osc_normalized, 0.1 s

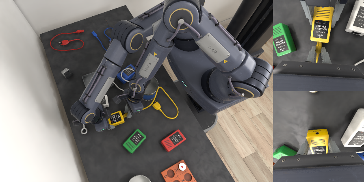R 547 49 23, -33 2 -94, -6 -100 0, 55. L 456 52 32, 33 14 -93, 0 -99 -15, 18. Base. Camera 536 335 912, -17 -38 -91, -91 41 0

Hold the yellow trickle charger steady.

[-0.013, 0.003, -0.002, 0.000, 0.011, 0.006, 0.19, 0.015, -0.004, 0.003, -0.004, -0.006, 0.000, 1.00, 0.000, 0.000, 0.000]
